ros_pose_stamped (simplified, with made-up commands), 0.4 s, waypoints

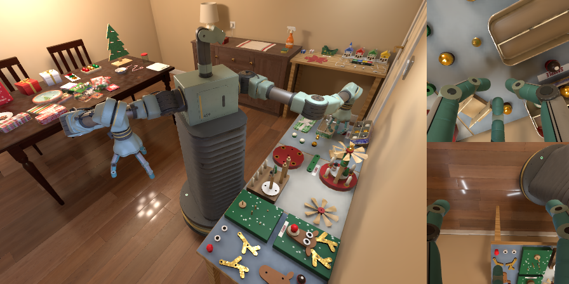R 304 -418 284, 0 0 -100, 0 100 0, 142, tips 0 -82 147, 71 41 147, -71 41 147. L 342 630 93, -3 3 -100, -55 83 4, 26, tips 0 21 146, 18 -10 147, -18 -10 146. Base. Camera 936 -360 849, -71 29 -64, 42 90 -6
right_pose: {position: {x: 0.3039, y: -0.4180, z: 0.2841}, orientation: {x: 0.000, y: -1.000, z: 0.000, w: 0.001}}
right_gripper: {position: 0.1421}
right_thumb: {thumb_x: 0.0000, thumb_y: -0.0818, thumb_z: 0.1467}
right_index: {index_x: 0.0707, index_y: 0.0408, index_z: 0.1467}
right_middle: {middle_x: -0.0707, middle_y: 0.0408, middle_z: 0.1467}
left_pose: {position: {x: 0.3415, y: 0.6305, z: 0.0929}, orientation: {x: 0.289, y: -0.957, z: -0.020, w: 0.009}}
left_gripper: {position: 0.0258}
left_thumb: {thumb_x: 0.0000, thumb_y: 0.0210, thumb_z: 0.1464}
left_index: {index_x: 0.0182, index_y: -0.0104, index_z: 0.1466}
left_middle: {middle_x: -0.0181, middle_y: -0.0104, middle_z: 0.1464}
base: {forward: 0.0000, left: 0.0000, turn_left: 0.000}

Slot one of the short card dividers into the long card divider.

right_pose: {position: {x: 0.3039, y: -0.4180, z: 0.2841}, orientation: {x: 0.000, y: -1.000, z: 0.000, w: 0.002}}
left_pose: {position: {x: 0.3902, y: 0.5918, z: 0.0863}, orientation: {x: -0.059, y: -0.998, z: -0.008, w: 0.002}}
left_gripper: {position: 0.0257}
left_index: {index_x: 0.0183, index_y: -0.0104, index_z: 0.1466}
left_middle: {middle_x: -0.0182, middle_y: -0.0103, middle_z: 0.1464}
base: {forward: -0.0001, left: 0.0001, turn_left: 0.000}
